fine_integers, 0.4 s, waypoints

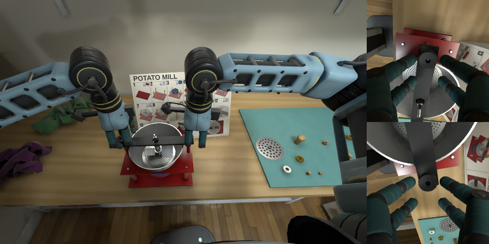R 372 -91 1049, 1 -1 -100, 96 -28 1, 33, tips 19 -25 131, 19 25 131, -19 24 131, -19 -24 131. L 405 116 1050, 0 0 -100, 100 2 0, 33, tips 19 25 131, 19 -25 131, -19 -24 131, -19 24 131. Base. Camera 131 -13 1411, 64 -11 -76, -16 -99 0
37204,-9056,104901,25053,18724,53,3308,1889,-2469,13063,1857,2459,13092,-1857,2417,13113,-1857,-2410,13110,40456,11646,105047,-21945,-22462,-9,3298,1857,2460,13096,1857,-2458,13112,-1857,-2413,13128,-1857,2392,13103,0,0,0

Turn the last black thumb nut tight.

38990,-8657,104894,12048,28879,87,3306,1890,-2470,13038,1857,2461,13085,-1857,2359,13029,-1857,-2362,13026,42030,12538,105036,-8422,-30282,-56,3316,1857,2451,13097,1857,-2526,13081,-1857,-2351,13049,-1857,2374,13048,16,-28,0
